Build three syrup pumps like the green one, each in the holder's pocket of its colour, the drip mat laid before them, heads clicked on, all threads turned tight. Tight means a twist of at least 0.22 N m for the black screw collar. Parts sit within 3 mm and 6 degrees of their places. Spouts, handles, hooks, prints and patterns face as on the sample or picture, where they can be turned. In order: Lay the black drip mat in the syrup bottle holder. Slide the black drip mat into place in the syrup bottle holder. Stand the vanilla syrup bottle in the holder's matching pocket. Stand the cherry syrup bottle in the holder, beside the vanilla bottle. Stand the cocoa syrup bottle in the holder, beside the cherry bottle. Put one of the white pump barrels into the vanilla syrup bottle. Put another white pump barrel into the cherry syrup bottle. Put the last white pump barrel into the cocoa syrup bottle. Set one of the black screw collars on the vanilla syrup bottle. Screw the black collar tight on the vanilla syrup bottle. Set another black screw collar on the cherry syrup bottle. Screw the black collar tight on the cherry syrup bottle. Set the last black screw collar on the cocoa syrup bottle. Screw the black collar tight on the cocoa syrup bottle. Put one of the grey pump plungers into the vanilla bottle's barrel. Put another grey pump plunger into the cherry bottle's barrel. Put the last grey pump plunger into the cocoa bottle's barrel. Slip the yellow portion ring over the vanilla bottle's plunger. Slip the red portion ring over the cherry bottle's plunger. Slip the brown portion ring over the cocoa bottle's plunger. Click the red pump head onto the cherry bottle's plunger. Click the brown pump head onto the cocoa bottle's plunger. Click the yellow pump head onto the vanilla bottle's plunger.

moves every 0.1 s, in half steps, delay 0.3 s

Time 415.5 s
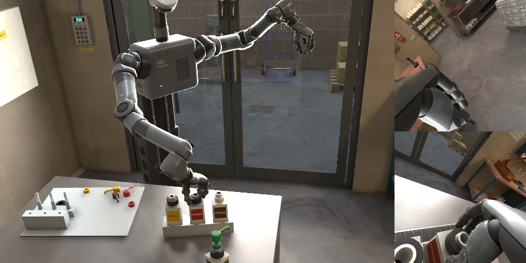C526 R482722567499600501570500572047t517515624i526579625m506578624r487540566e422653617 L616631724499600499412500548005t517464624i524443625m506443625r487460567e554632801

R500500500500536500500t500499500i500499500m500495500
R498502499500568500500t500506499i500498499m500498499
R496502498500594500500t502521496i499492498m500493497r500500498
R496502500500604500500t504533491i499485497m500488496r500500497
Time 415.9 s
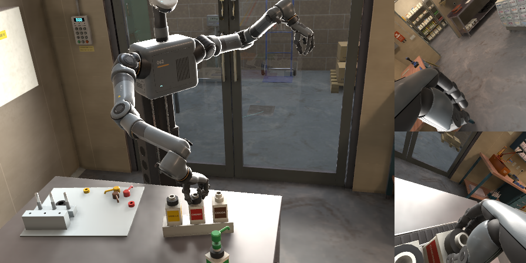C526 R483722567499600501577500564040t516517624i526574625m506573625r487540566e419655618 L616631724499600499412500548005t517464624i524443625m506443625r487460567e554632801

R497502503501604498500t504535489i499483496m500485494
R499502502499598497500i498481495m500483494r500500497
R501500503498596499500t505533489r500500497e459536537
R504500502498598499500
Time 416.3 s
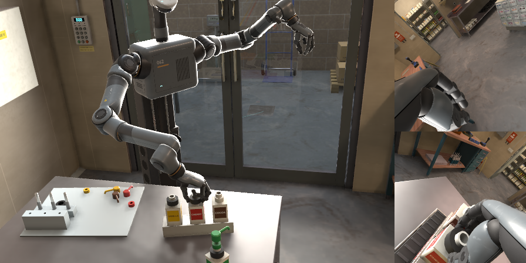C526 R482722566498600501600502502036t516521623i526574624m506572624r487540564e398661622 L616631724499600499412500548005t517464624i524443625m506443625r487460567e554632801

R504502500498602499500r500500497
R503500499498606499500
R502500501500610500500
R503500499499612502500r500501498
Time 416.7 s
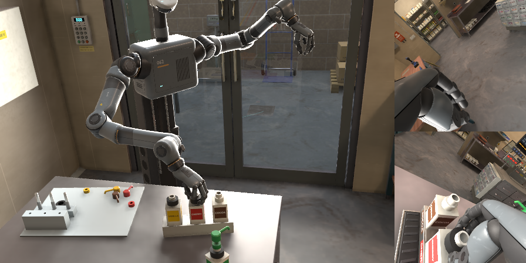C526 R482722567499600501576501435035t516521623i526573624m506572624r487540561e388668629 L616631724499600499412500548005t517464624i524443625m506443625r487460567e554632800

R503500497497612501500
R501500498497612501500e605516509
R499500497499612502500r500501499
R499500497500612504500
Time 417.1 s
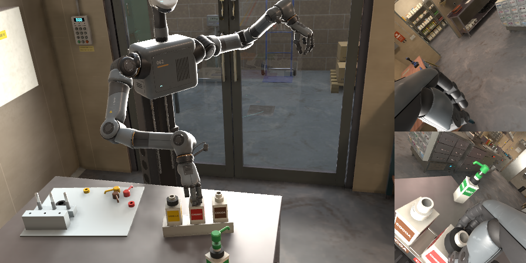C526 R482722567501600501506501400035t516521623i526573624m506572624r487541558e400679636 L616631724499600499412500548005t517464624i524443625m506443625r487460567e554632800

R500500500500612504500
R499500502498600504500
R499500502499580502500
R498500504499552502500
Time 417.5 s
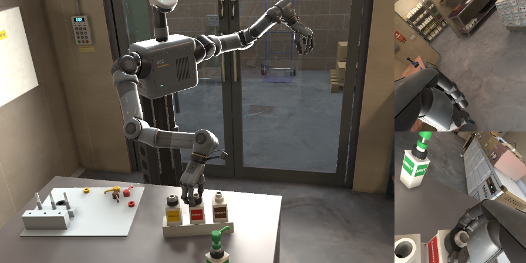C526 R482722567501600500431501427035t516521623i526573624m506572624r487542557e424681638 L616631724499600499412500548005t517464624i524443625m506443625r487460567e554632801

R497500503499524502500t510534489r500501499
hold
Rt513535489i498483496m500482494
hold
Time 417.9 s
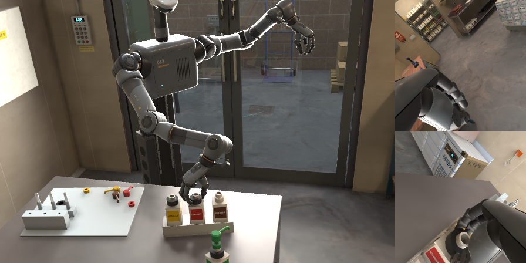C526 R482722567500600499405500469035t511520623i526572624m506572624r487542557e442673638 L617631724499600499412500548005t517464624i524443625m506443625r487460567e554632801

Rt507518496i499491498m500491497
R498498499t499500500i500499500m500499500
Rt499499500i500501500m500501500
Rt500499500i500502500m500502500
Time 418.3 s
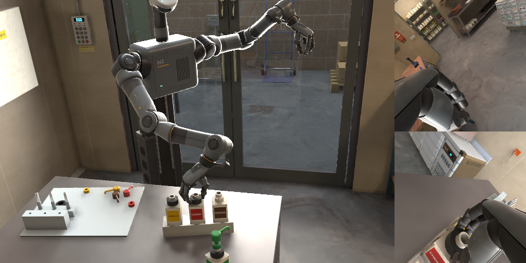C526 R482722567500600499405500470036t512520623i526572624m506572624r486543556e442673638 L616631724499600499412500548005t517464624i524443625m506443625r487460567e554632801

Rt501500500i500503500m500502500
Rt501499500i500503500m500503500
R500500500t503492500i501508500m500508500r500498504
Rt504491500i501508500r500497506
